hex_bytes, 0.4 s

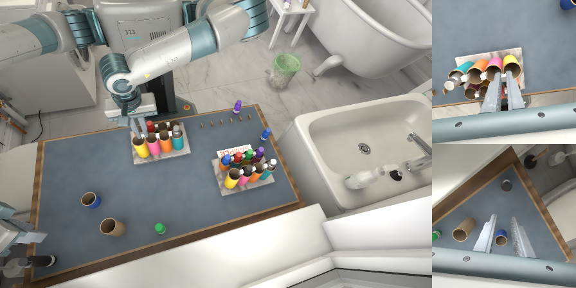R -386 596 49, 0 100 1, -89 0 45, 30. L -181 616 360, 0 100 0, -96 0 -28, 11. Base. Camera 778, 10 88 47, 99 -11 0

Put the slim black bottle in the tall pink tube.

A2C7FB8D680F7F3863C4F800800800800800800FFF800800800
